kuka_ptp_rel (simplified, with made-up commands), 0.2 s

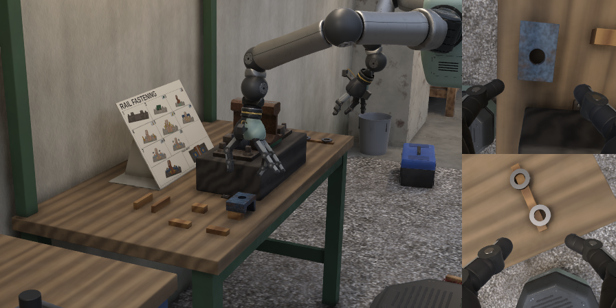R joints 102 39 -128 135 -66 -44 -67, 463 -209 134, 51 -6 -86, -34 -93 -13, 54, tips 0 -37 145, 23 102 129, 0 34 147, -23 103 129. L joints 105 60 -129 81 -70 -2 -68, 525 555 124, 0 24 -97, 100 2 1, 72, tips 0 46 145, 23 -102 130, 0 -44 147, -23 -102 129. Torso joints 731. Base. Camera -225 2271 752, 40 -87 -30, -91 -42 0

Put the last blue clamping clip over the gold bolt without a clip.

R: PTP_REL {A1 -7.45, A2 2.19, A3 1.88, A4 -2.61, A5 3.46, A6 -6.84, A7 -13.82}
R: GRIP(53.4)
L: PTP_REL {A1 -3.99, A2 -0.06, A3 2.48, A4 -2.06, A5 0.81, A6 -1.22, A7 -1.60}
SET_torso({t1 2.5})
